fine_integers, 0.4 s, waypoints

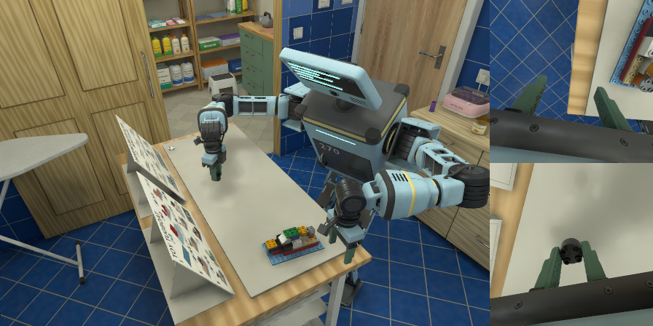R 519 -315 947, 0 0 -100, -95 -32 0, 30. L 542 258 968, 1 -1 -100, -45 -89 0, 71. Base. Camera 1185 543 1764, -57 -59 -58, -69 72 -5
51917,-31464,94747,25494,-18302,31,2971,54201,25811,96771,30520,-7205,217,7074,0,0,0

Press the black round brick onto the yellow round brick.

51688,-20334,96513,27265,-15491,-74,0,54142,31333,94729,30542,-7208,192,7964,-5,3,1
